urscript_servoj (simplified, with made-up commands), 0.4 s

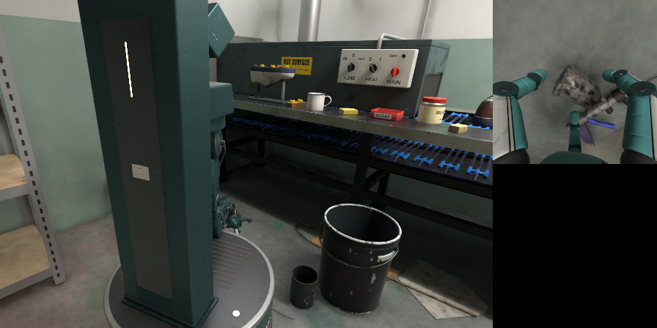R joints -17 6 80 -21 -51 -145, 460 86 51, -1 0 -100, -99 16 1, 99, tips 0 -58 153, 50 29 153, -50 29 153. Torso joints 41. Base. Camera -604 -432 910, 86 36 -35, 40 -92 3
servoj([-0.3031, 0.0977, 1.3889, -0.3749, -0.8833, -2.5339])
rq_move(84)
set_thumb([0.000, -0.058, 0.153])
set_index([0.050, 0.029, 0.153])
set_middle([-0.050, 0.029, 0.153])
set_torso([0.041])
set_base([0.000, 0.000, 0.0000])

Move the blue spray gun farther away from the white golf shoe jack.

servoj([-0.3055, 0.1068, 1.3175, -0.4014, -0.8234, -2.4982])
set_base([0.000, 0.000, 0.0002])
